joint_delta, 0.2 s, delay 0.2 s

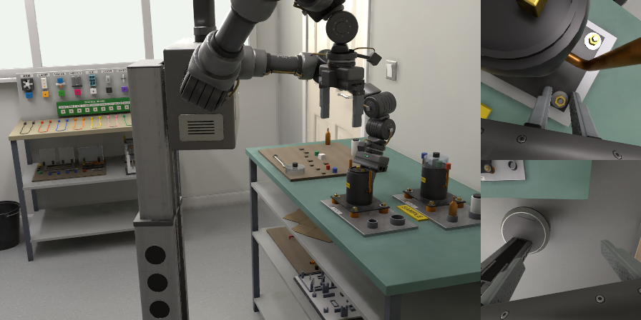R joints -28 139 49 131 -65 36 141, 389 -303 392, 0 0 -100, 50 -87 0, 110. L joints 86 18 -118 71 -61 26 0, 537 169 50, -28 -20 -94, -58 82 0, 27. Torso joints 832. Base. Camera 202 -1598 666, -4 96 -28, 100 3 -3

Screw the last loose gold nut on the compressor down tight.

R500498498500499499497500 L418638673660535286966500 B500500500
